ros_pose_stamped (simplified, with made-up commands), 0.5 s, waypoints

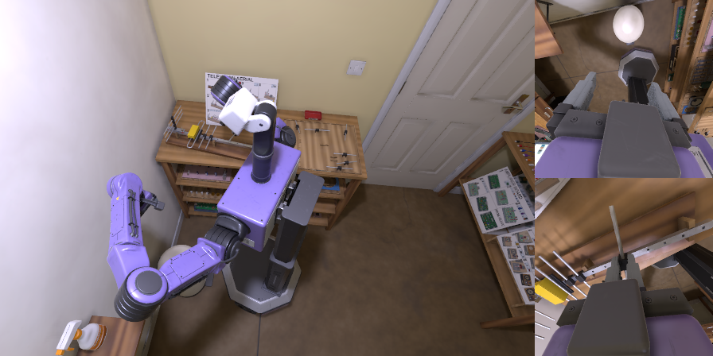R 382 -417 137, -1 0 -100, -100 4 1, 15. L 380 251 322, 0 0 -100, 0 -100 0, 94. Base. Camera -140 479 1233, 18 -53 -83, -91 -41 6
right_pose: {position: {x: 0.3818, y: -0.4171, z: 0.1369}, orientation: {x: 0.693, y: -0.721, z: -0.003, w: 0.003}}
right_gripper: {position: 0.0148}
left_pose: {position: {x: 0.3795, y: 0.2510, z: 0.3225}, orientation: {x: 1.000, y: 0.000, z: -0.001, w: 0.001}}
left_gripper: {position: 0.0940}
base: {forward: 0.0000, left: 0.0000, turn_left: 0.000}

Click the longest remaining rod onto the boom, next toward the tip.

right_pose: {position: {x: 0.4756, y: -0.3725, z: 0.1135}, orientation: {x: 0.775, y: -0.632, z: 0.001, w: 0.000}}
right_gripper: {position: 0.0000}
left_pose: {position: {x: 0.3794, y: 0.2507, z: 0.3227}, orientation: {x: 1.000, y: 0.000, z: -0.001, w: 0.001}}
base: {forward: 0.0000, left: 0.0001, turn_left: 0.000}
